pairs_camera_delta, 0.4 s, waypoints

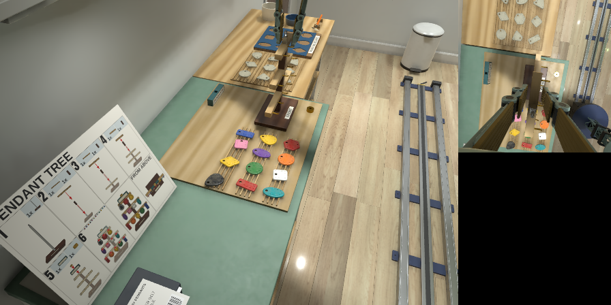R 189 -379 1148, 0 73 69, 94 24 -25, 36. Base. Camera 1656, 0 -73 -68

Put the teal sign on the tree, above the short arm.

position x=-13 y=-48 z=-2 rotation rx=+5.7 ry=-3.2 rz=-3.3 grip=+6 | base forward=+0 left=+0 turn_left=+0.0
